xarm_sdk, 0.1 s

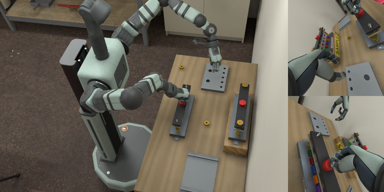R 441 -5 147, 2 2 -100, 86 51 2, 0, tips 13 36 102, 19 44 104, 5 45 104, -8 33 51. L 559 233 165, 0 0 -100, -50 86 0, 36, tips 12 -15 104, 21 -64 106, 6 -64 106, -8 -34 55. Base. Camera 685 -955 1461, -27 56 -78, 95 28 -13
right.set_servo_cartesian([441.2, -5.1, 146.6, 178.7, -0.3, 120.4])
right.set_gripper_position(0)
right.move_thumb(13.3, 36.2, 102.3)
right.move_index(19.2, 44.2, 103.8)
right.move_middle(5.2, 44.8, 103.8)
right.move_ring(-8.2, 33.5, 50.6)
left.set_servo_cartesian([558.6, 232.7, 164.9, -180.0, 0.2, -149.8])
left.set_gripper_position(382)
left.move_thumb(12.1, -15.3, 104.3)
left.move_index(20.5, -63.8, 105.8)
left.move_middle(5.6, -64.3, 105.7)
left.move_ring(-8.2, -33.6, 55.3)
base.move(0.0, 0.0, 0.0)

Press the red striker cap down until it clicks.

right.set_servo_cartesian([440.3, -5.7, 144.8, 178.7, -0.1, 120.4])
right.move_thumb(13.9, 38.1, 101.5)
right.move_index(19.2, 45.2, 103.8)
right.move_middle(5.1, 44.4, 104.0)
right.move_ring(-8.2, 33.5, 48.6)
left.set_servo_cartesian([557.7, 233.0, 164.8, -180.0, 0.3, -149.8])
left.move_thumb(12.1, -15.4, 104.3)
left.move_index(20.5, -63.9, 105.8)
left.move_middle(5.6, -64.4, 105.6)
left.move_ring(-8.1, -33.7, 55.8)
base.move(-0.2, 0.0, 0.0)
